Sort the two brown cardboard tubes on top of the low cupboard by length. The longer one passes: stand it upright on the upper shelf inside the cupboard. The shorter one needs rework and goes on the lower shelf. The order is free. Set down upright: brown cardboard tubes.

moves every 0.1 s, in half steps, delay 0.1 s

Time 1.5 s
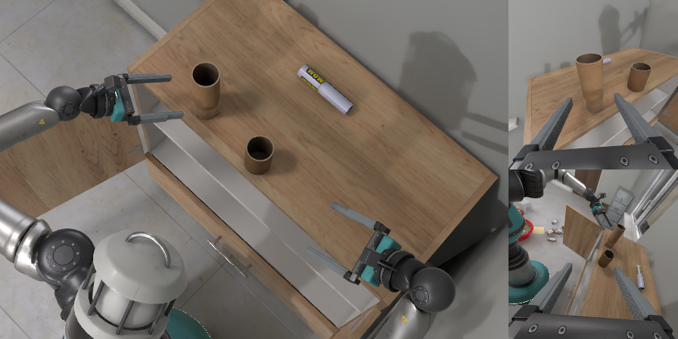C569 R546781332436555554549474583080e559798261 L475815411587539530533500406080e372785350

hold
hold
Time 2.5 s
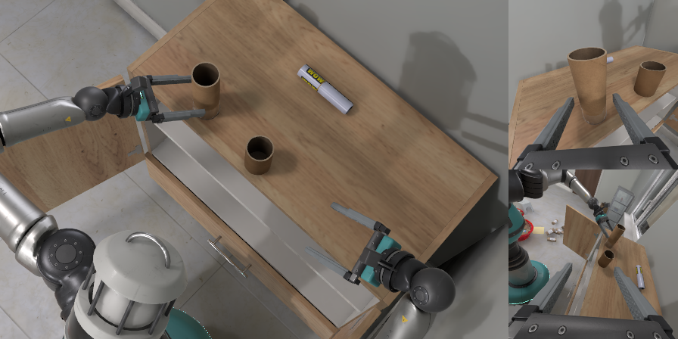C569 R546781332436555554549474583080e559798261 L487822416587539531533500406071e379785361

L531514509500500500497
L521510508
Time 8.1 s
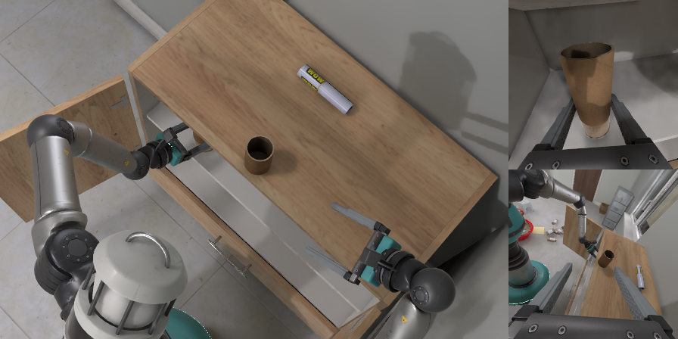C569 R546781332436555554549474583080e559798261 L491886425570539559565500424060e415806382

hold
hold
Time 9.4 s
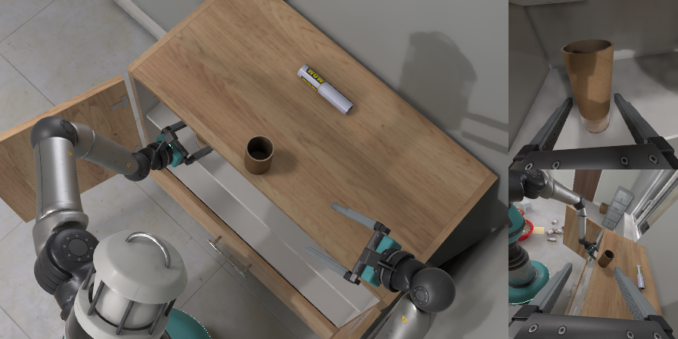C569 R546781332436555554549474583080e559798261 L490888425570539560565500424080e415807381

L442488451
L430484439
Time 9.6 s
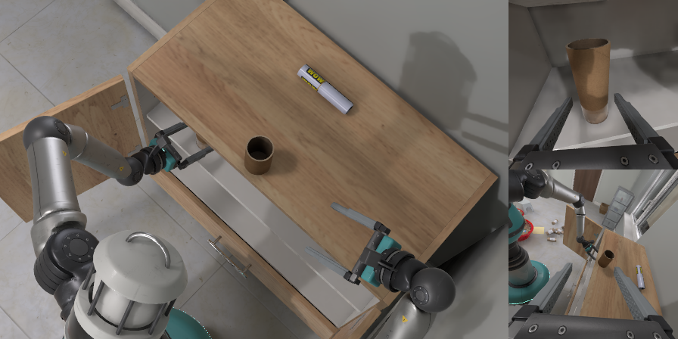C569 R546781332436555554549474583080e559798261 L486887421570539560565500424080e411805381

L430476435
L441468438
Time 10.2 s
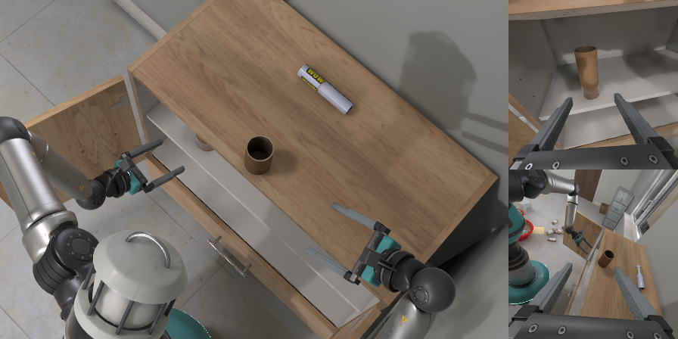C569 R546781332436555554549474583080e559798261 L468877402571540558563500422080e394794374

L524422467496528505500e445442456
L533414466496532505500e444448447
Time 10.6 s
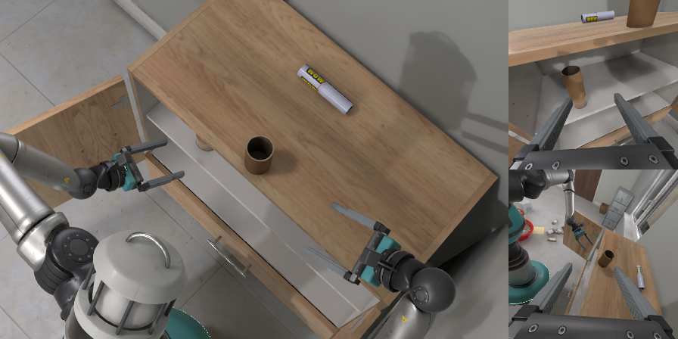C569 R546781332436555554549474583080e559798261 L473860394580544542547500412080e383782365

L539414467497532507500
L540420473497530507500
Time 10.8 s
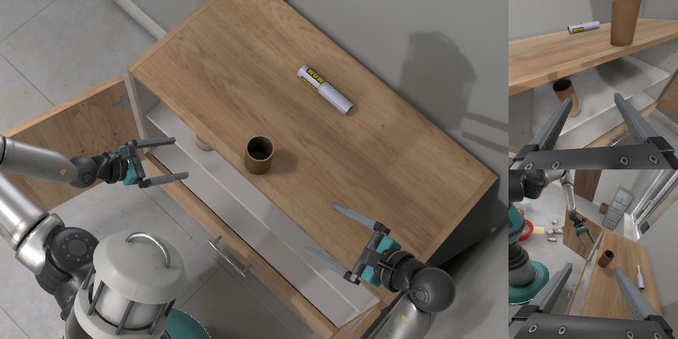C569 R546781332436555554549474583080e559798261 L477850390583546531535500406080e379777360

L548424478497530507500
L553426484499528505500
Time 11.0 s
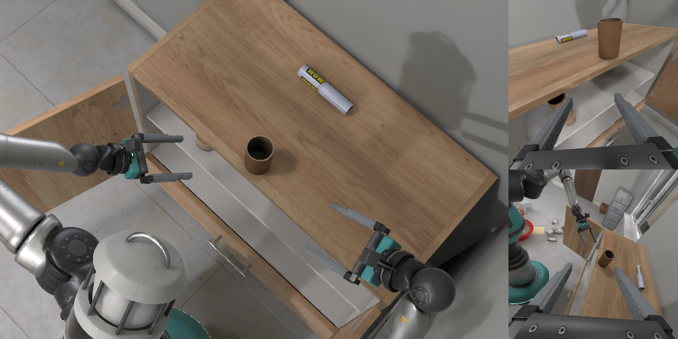C569 R546781332436555554549474583080e559798261 L481841387585549521524500403080e377775357

L559430490499528505500
L567432494499528505500
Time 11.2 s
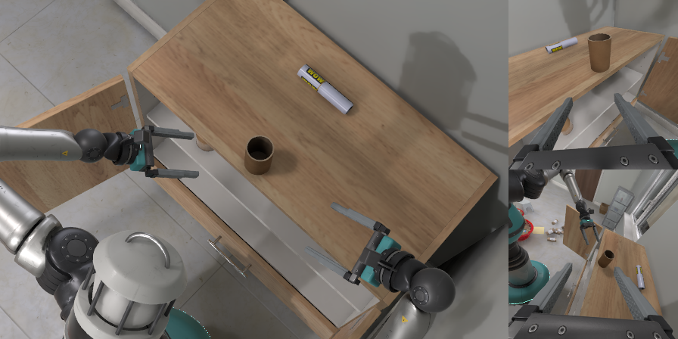C569 R546781332436555554549474583080e559798261 L487833385585551512514500401080e378774359

L569438502500526504500
L566446504500524504500
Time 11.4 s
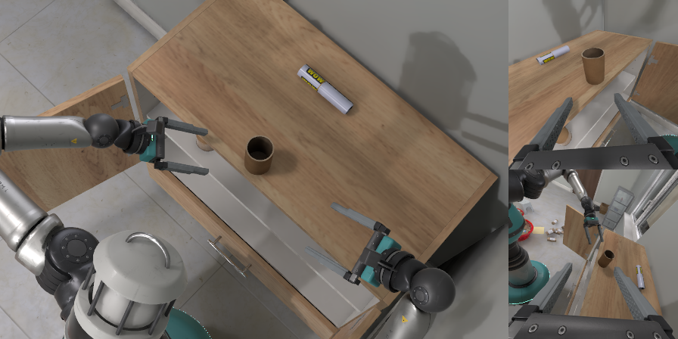C569 R546781332436555554549474583080e559798261 L494825385585553503503500400080e382776363

L550460505501516502500
L533476504500510500500
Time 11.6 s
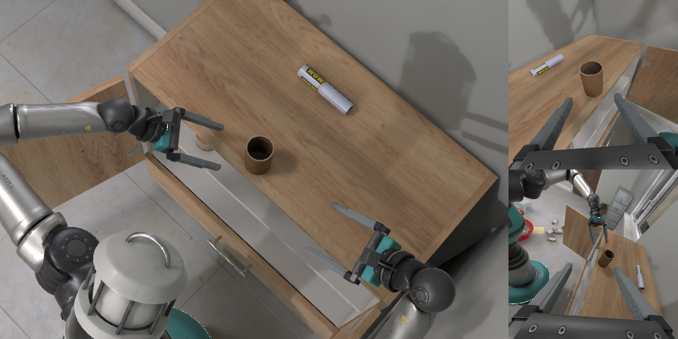C569 R546781332436555555549474583080e559798261 L501820385584555495494500400080e387779369

L514490501
hold
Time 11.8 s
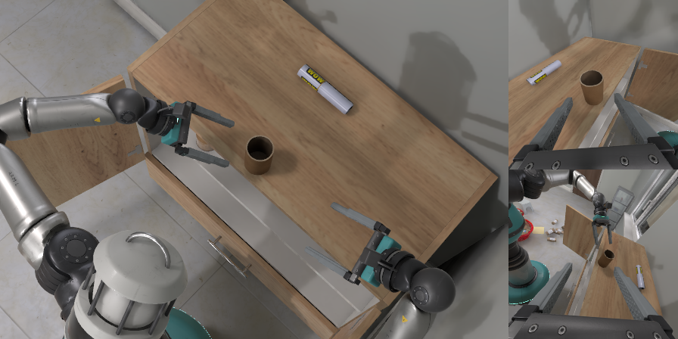C569 R546781332436555555549474583080e559798261 L504817386583555492490500400080e390782372

hold
L500500500
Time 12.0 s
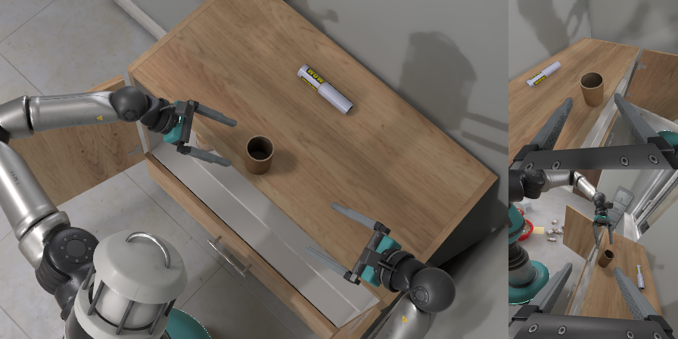C569 R546781332436555554549474583080e559798261 L505816386583555491490500401080e391782372

L503502501
L509506499
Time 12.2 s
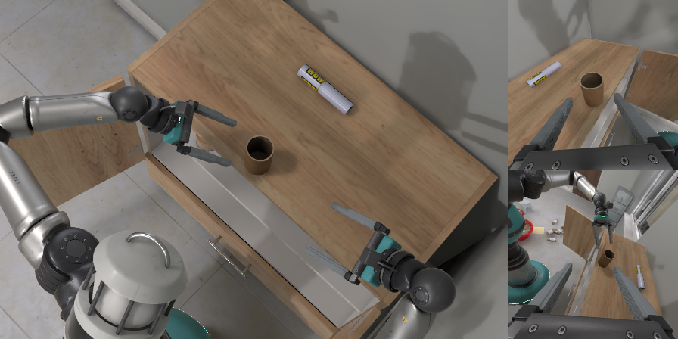C569 R546781332436555554549474583080e559798261 L505816386583555491490500401080e391782372

L520514497500500500497
L537526496
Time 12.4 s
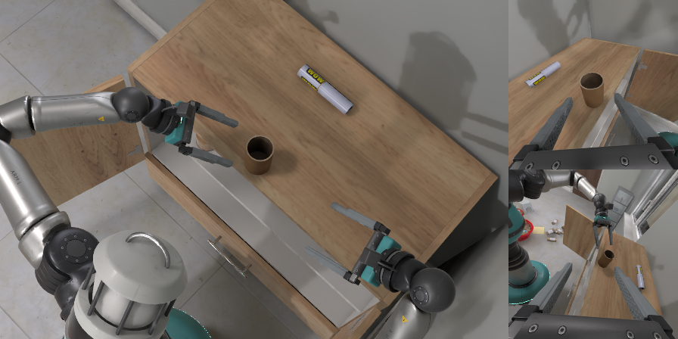C569 R546781332436555554549474583080e559798261 L506817386583555491490500401079e392783373

L551536495500500500497
L554538493
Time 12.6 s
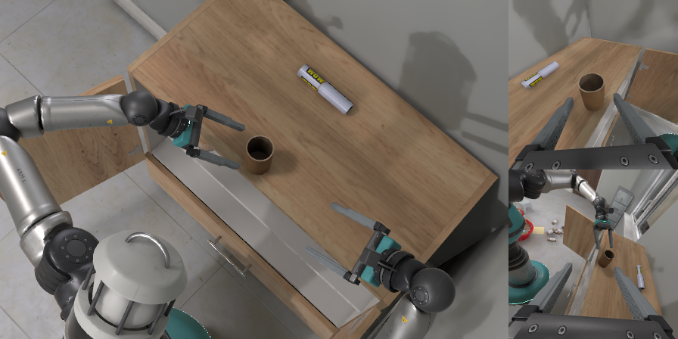C569 R546781332436555554549474583080e559798261 L511821385583555491490500401074e395785375

L550534493500500500497
L541528494
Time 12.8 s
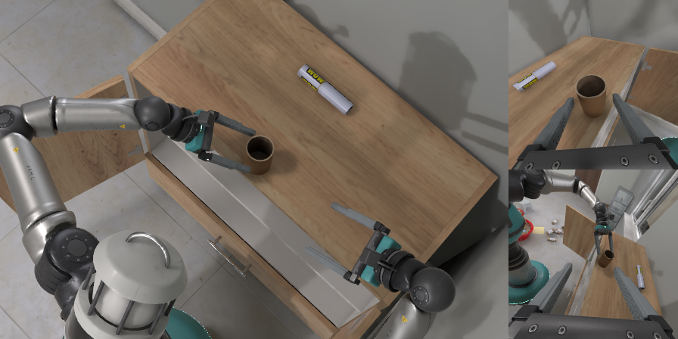C569 R546781332436555554549474583080e559798261 L517824384583555491489500401071e400789378

L531522497500500500497
L522514498
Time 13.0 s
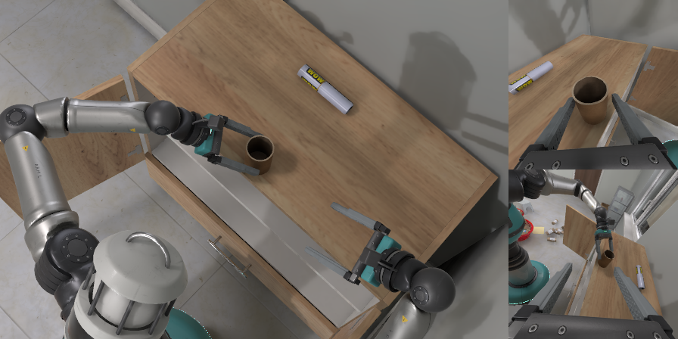C569 R546781332436555554549474583080e559798261 L521827384583555491489500401068e404792380

L515510498500500500497
hold
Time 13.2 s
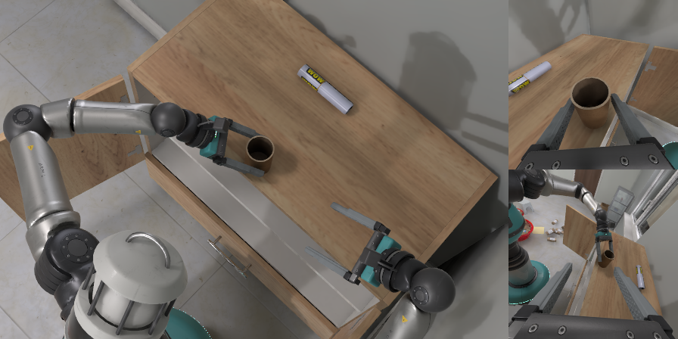C569 R546781332436555554549474583080e559798261 L523829384583555491489500401065e407794381

L502502499500500500497
hold
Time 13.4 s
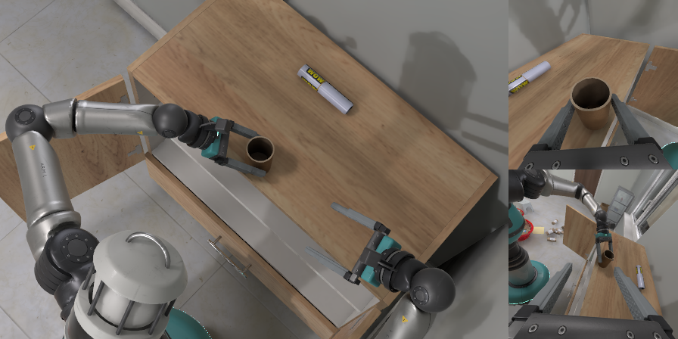C569 R546781332436555554549474583080e559798261 L524829384583555491489500401062e407794381

L500500500500500500497
hold
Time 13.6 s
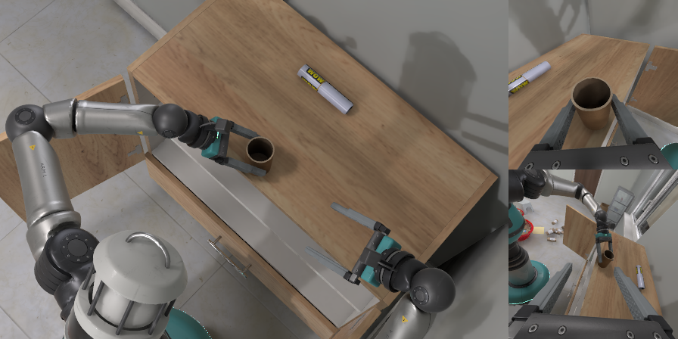C569 R546781332436555554549474583080e559798261 L524829384583555491489500401062e408794381

hold
L500500500500500500496
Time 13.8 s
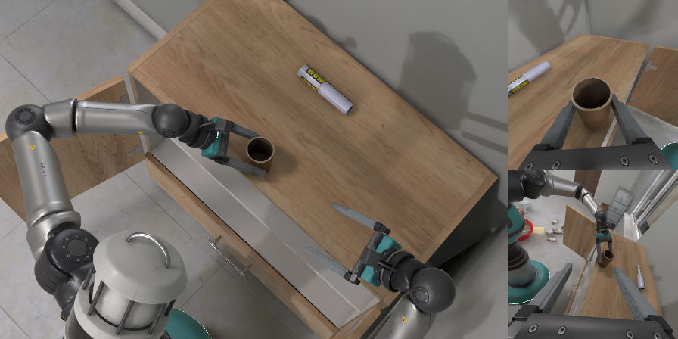C569 R546781332436555554549474583080e559798261 L524829384583555491489500401061e407794381

L500500500500500500509
hold
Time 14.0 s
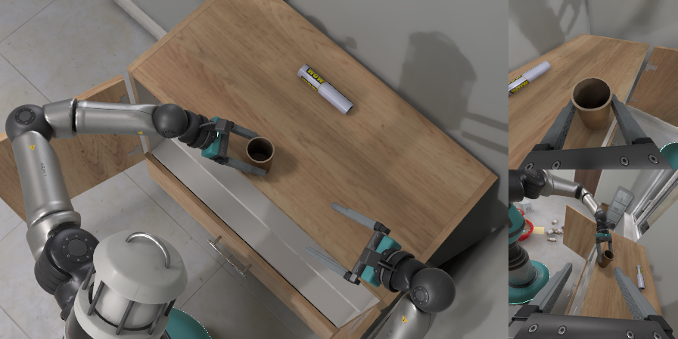C569 R546781332436555554549474583080e559798261 L524829384583555491489500401061e407794381

hold
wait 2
L500484500
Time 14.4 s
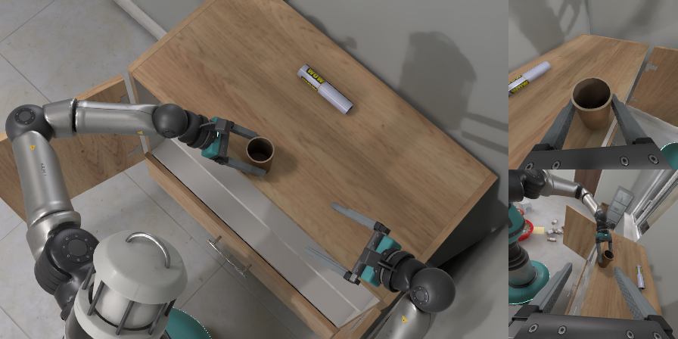C569 R546781332436555554549474583080e559798261 L524829384583555491489500401062e407794381

L500470500
L500464500
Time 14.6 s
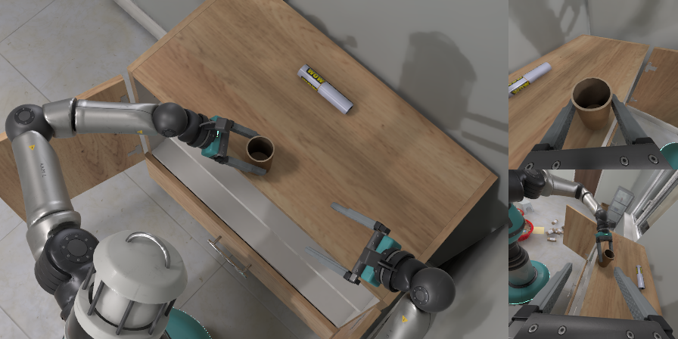C569 R546781332436555554549474583080e559798261 L524827384583555491489500401062e407794381

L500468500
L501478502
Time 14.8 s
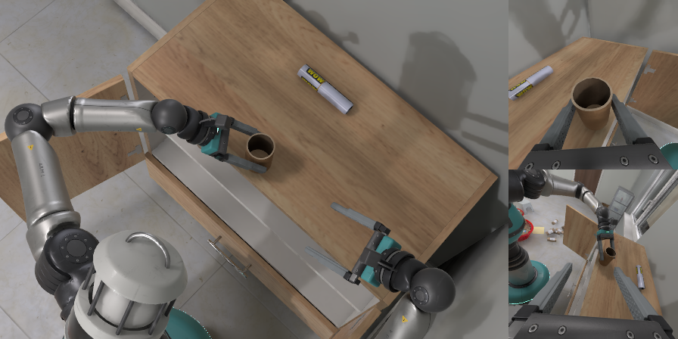C569 R546781332436555554549474583080e559798261 L524823384583555491489500401062e407793382

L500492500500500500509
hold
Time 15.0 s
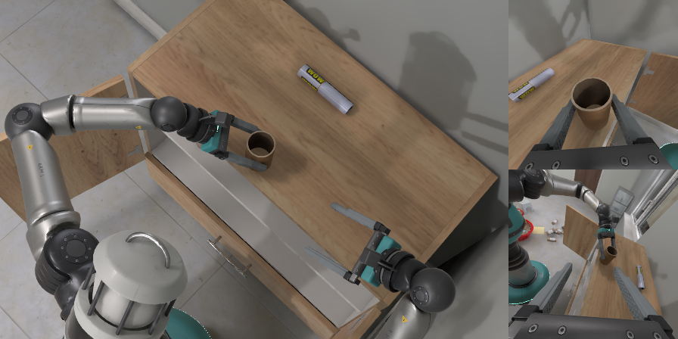C569 R546781332436555554549474583080e559798261 L524821384583555491489500401062e408793382

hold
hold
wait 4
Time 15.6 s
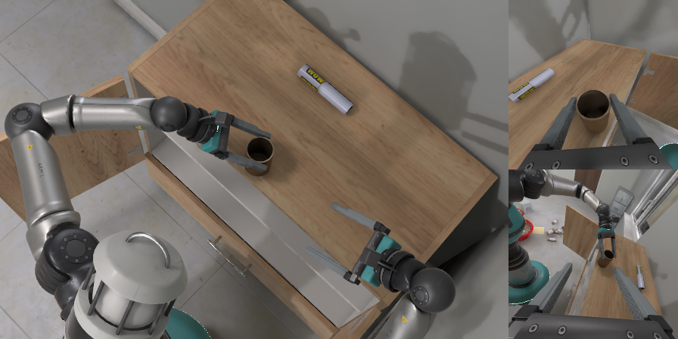C569 R546781332436555554549474583080e559798261 L524821384583555491489500401062e408793382

L487502494
L470502485500502500500
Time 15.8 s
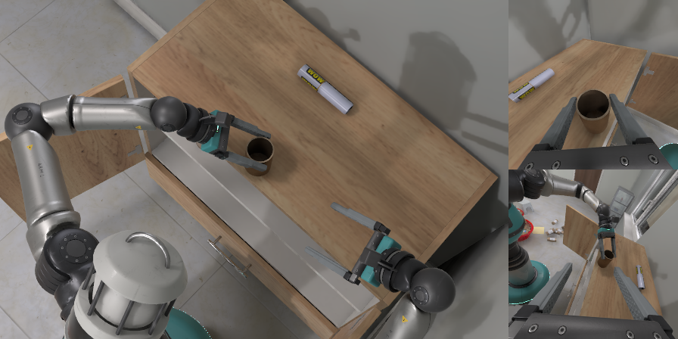C569 R546781332436555554549474583080e559798261 L523821383583555491489500401062e408793382

L444502473500504500500
L423502465501506502500
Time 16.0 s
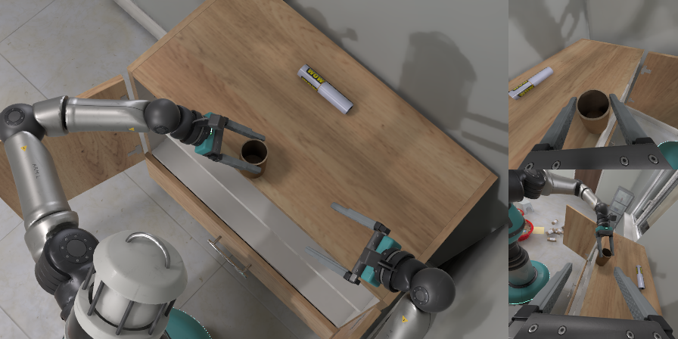C569 R546781332436555554549474583080e559798261 L519821381583554490489500401062e404791380

L413506462501506502500
L420514465
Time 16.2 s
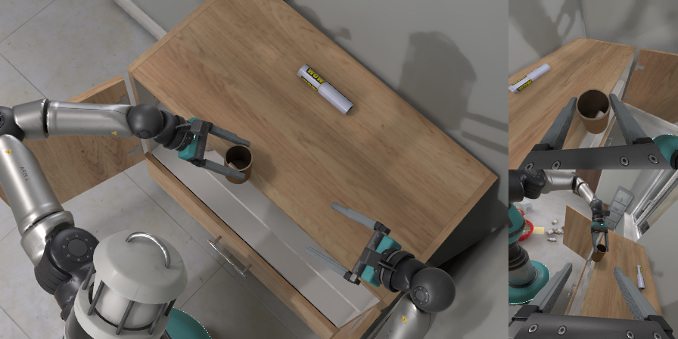C569 R546781332436555554549474583080e559798261 L510821377583555489487501401062e396786376

L432530476
L446544488498496501500
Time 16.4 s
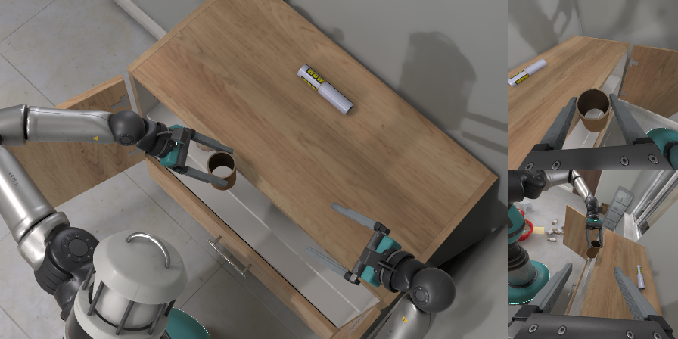C569 R546781332436554554549474583080e559798261 L502823374583555488486500401062e389780370

L461560501500492500500
L471576510500488500500
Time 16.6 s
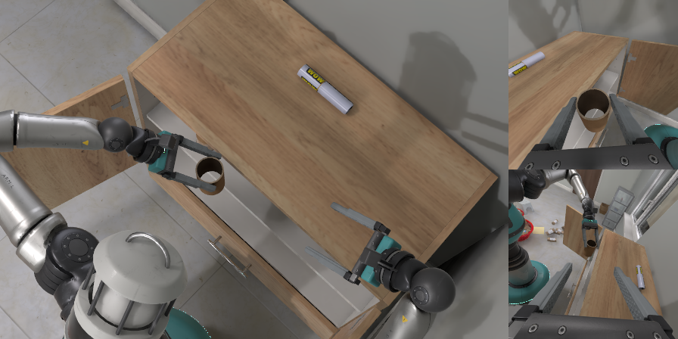C569 R546781332436555554549474583080e559798261 L497829373583555490488500401062e385777366

L477592516500484500500
L476602519501482502500
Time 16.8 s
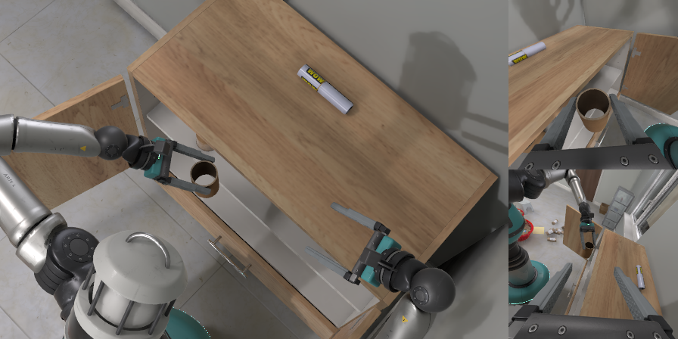C569 R546781332436555554549474583080e559798261 L494838374584554494493500400062e384777366

L479606520501480502500
L483608518500478500500
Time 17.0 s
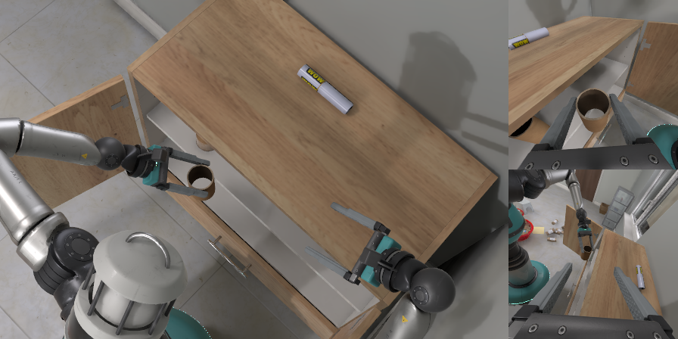C569 R546781332436555554549474583080e559798261 L492849376584555500500500400062e385779367

L484608517498476501500
L488608514498476501500
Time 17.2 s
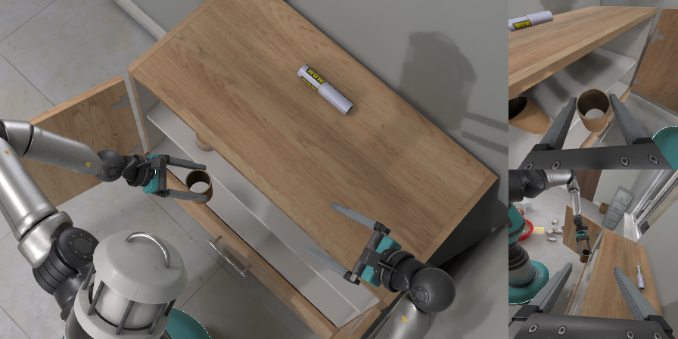C569 R546781332436555554549474583080e559798261 L490861378584555507508500400062e389783371

L493608511501474502500
L496610509501474502500
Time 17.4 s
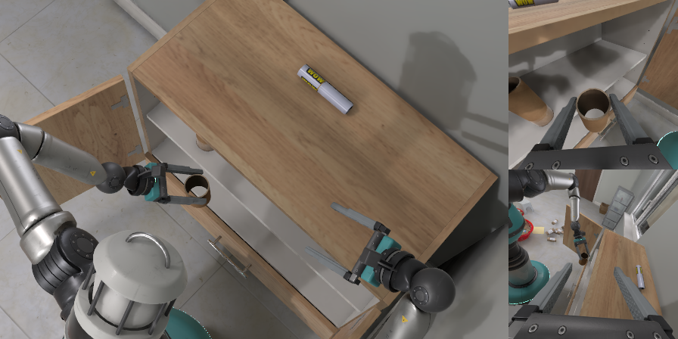C569 R546781332436555554549474583080e559798261 L489872380583555514517500401062e393789374

L499608510500472500500
L504606507500472500500
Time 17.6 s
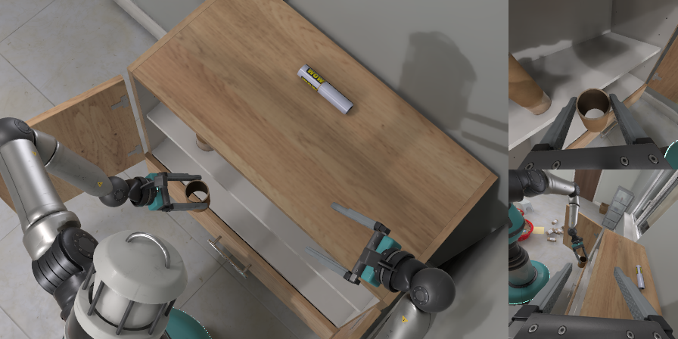C569 R546781332436555554549474583080e559798261 L489884381581555522527500404062e397798376

L507608503500472500500
L507606503500472500500
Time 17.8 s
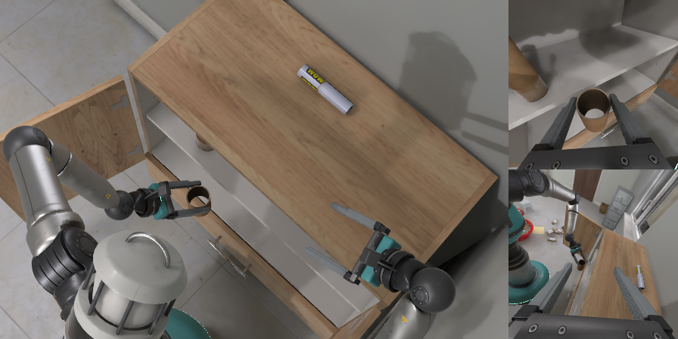C569 R546781332436555554549474583080e559798261 L490896381578555531537500407062e403808376

L508602502500472500500
L510590501499474503500
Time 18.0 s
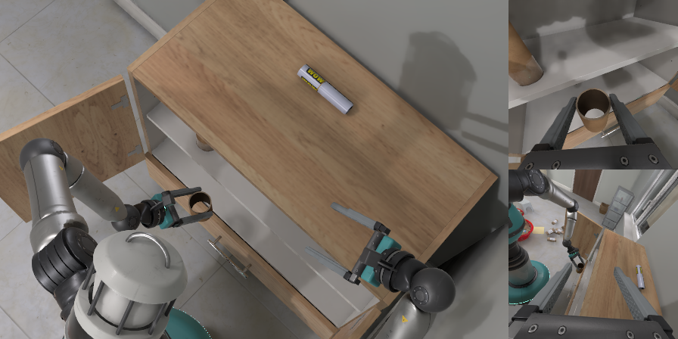C569 R546781332436555554549474583080e559798261 L490908382574554539546500411062e408819374

L506568499499480503500
L504542500500488500500
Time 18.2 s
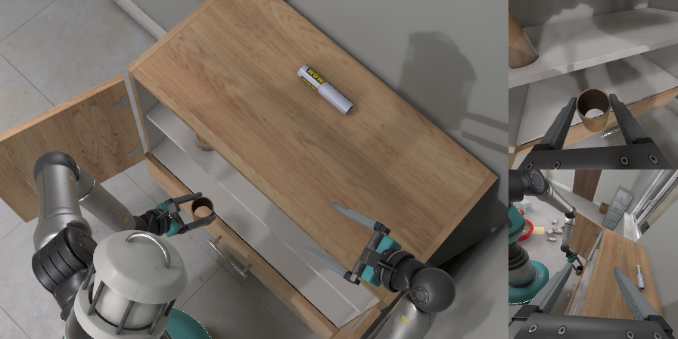C569 R546781332436555554549474583080e559798261 L491917382570555545554500416062e413828371

L501520502500494500500
hold
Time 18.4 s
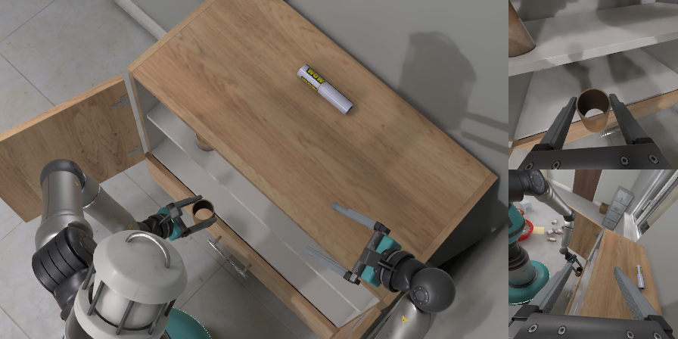C569 R546781332436555554549474583080e559798261 L491921382569555548557500418062e416832368

hold
hold
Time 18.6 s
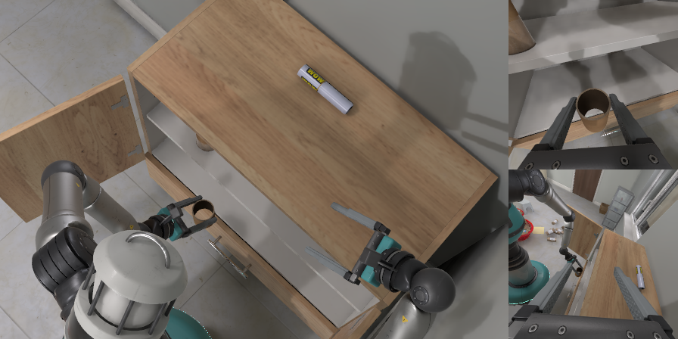C569 R546781332436555554549474583080e559798261 L491921382568555548558500418062e417833368

hold
R500502500 L502500499
R500510500e500510500 L502510499e496512498
R500526500e500526500 L500526500e496528498
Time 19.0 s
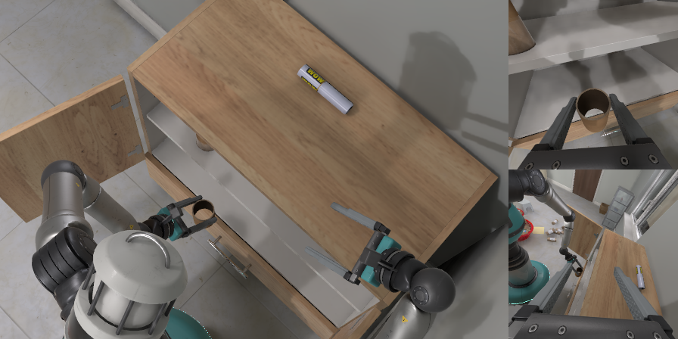C569 R546781332436555554549474583080e559798261 L491921382568555548558500418062e417833368

R500542500e500540500 L499542498e499540498
R500548500e499546498 L499548498e501546497
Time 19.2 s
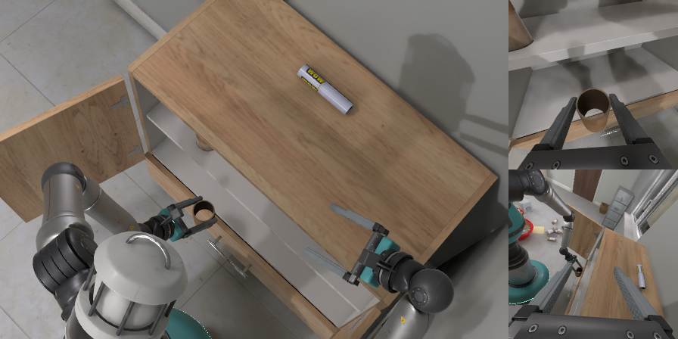C569 R546783332436555554549474583080e559801261 L491924382568555548558500418062e416836367

R500546500e499544498 L499546498e501544497
R500538500e500538500 L500538500e498538501
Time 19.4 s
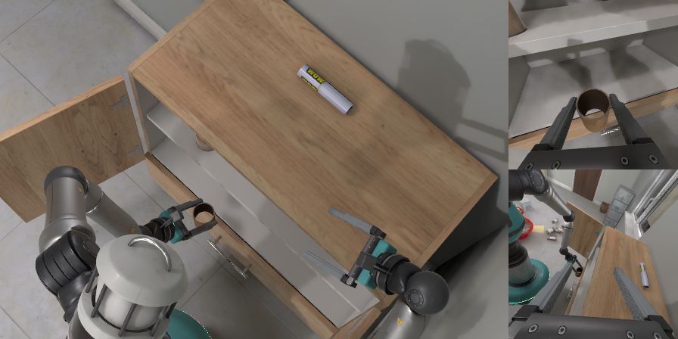C569 R546789332436555554549474583080e559806261 L491929382568555548557500418062e416841367

R500522500e500524504 L501522502e496526505
hold
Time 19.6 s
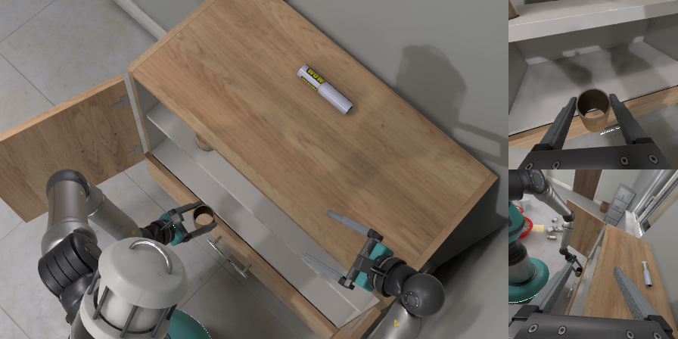C569 R546793332436555554549474583080e559811261 L491934382568555548557500418062e416845367

hold
hold
